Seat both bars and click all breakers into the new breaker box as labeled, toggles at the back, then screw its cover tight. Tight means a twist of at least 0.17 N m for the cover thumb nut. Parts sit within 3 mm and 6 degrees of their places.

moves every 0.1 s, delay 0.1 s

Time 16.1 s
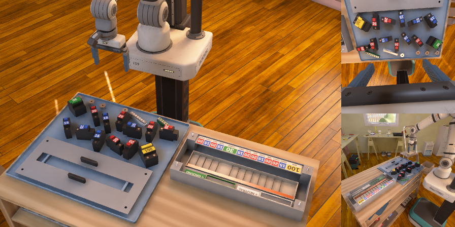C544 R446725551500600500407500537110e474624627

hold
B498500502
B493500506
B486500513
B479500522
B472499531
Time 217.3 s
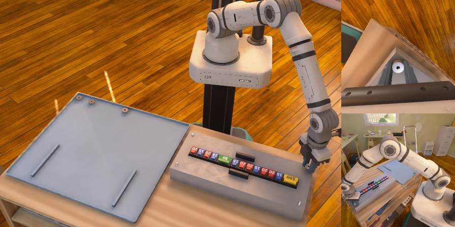C544 R618786479500600500524500403024e588668544

R500499501500563500500
R500499501500562500500
R500499501500562500500
R500499501500563500500
R500499501500563500500
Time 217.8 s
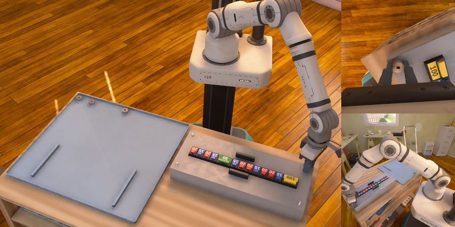C544 R618786479500600500423500436024e588668544

R500499501500563500500
R500499501500563500500
R500499501500563500500
R499499501500563500500
R499499501500563500500
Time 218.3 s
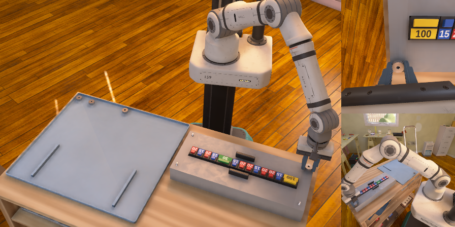C544 R618786479500600500409500542024e588668544

R499499501500563500500
R499499501500563500500
R499499501500563500500
R499499501500563500500
R499499501500563500500
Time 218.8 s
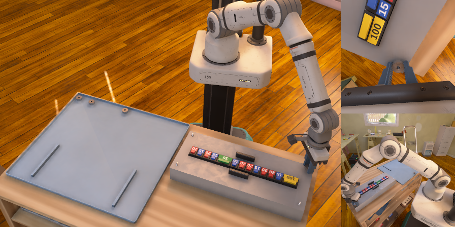C544 R618786479500600500498500600024e588668544

R499499501500563500500
R499499501500559500510
R499499501500540500500
R499499501500518500500
R500498500500505500500
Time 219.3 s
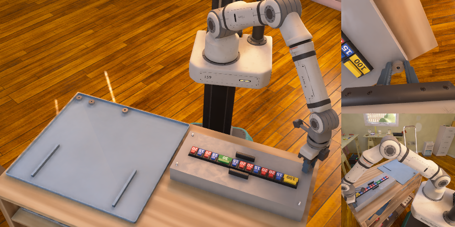C544 R617786479500600500578500563032e588668544

hold
R500500500
hold
hold
hold
R500500500500475500500
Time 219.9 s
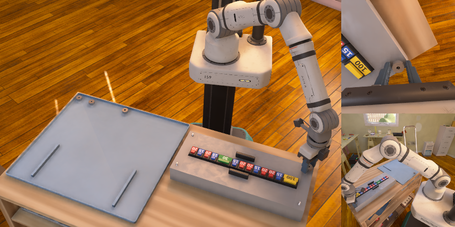C544 R617786479500600500579500561034e588668544

R500500500500450500500
R500500500500438500500
R500499500500438500500
R500499500500438500500
R500500500500437500500
